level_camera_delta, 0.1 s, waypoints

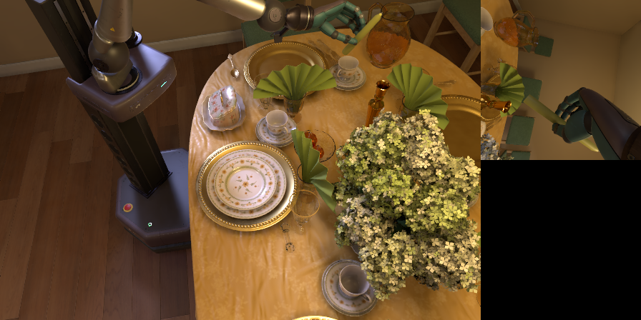R 262 637 812, 78 43 -45, 57 -20 80, 13, tips 15 32 125, 21 60 125, 4 60 125, -13 57 122, -28 58 109. Camera 1080, -6 83 56, 100 7 0

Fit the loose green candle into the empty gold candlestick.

R561501497473479485487t498517494i500490497m500498499r501496498l500500500
